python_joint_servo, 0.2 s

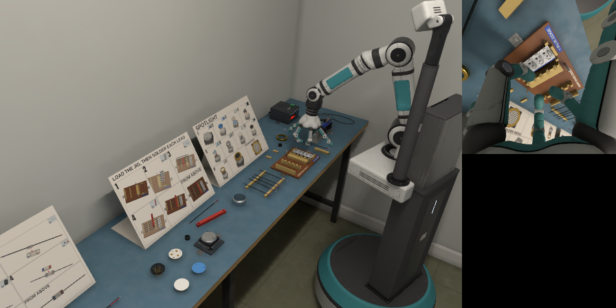R joints -23 9 125 10 44 -90, 433 196 94, -1 13 -99, -27 95 12, 33, tips 0 -24 139, 116 -38 126, 15 20 135, -15 20 134, -112 -36 129. Torso joints 587. Base. Camera -687 1547 1105, 66 -52 -53, -61 -79 1
arm.servo_j([-0.410, 0.151, 2.187, 0.175, 0.773, -1.564])
arm.gripper.move(0.033)
arm.move_thumb(0.000, -0.024, 0.139)
arm.move_index(0.116, -0.038, 0.126)
arm.move_middle(0.015, 0.020, 0.135)
arm.move_ring(-0.015, 0.020, 0.134)
arm.move_little(-0.112, -0.036, 0.129)
torso.move(0.587)
base.move(0.000, 0.000, 0.000)

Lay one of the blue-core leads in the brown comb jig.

arm.gripper.move(0.021)
arm.move_thumb(0.000, -0.013, 0.139)
arm.move_index(0.118, -0.038, 0.124)
arm.move_middle(0.012, 0.016, 0.136)
arm.move_ring(-0.012, 0.015, 0.135)
arm.move_little(-0.111, -0.036, 0.129)
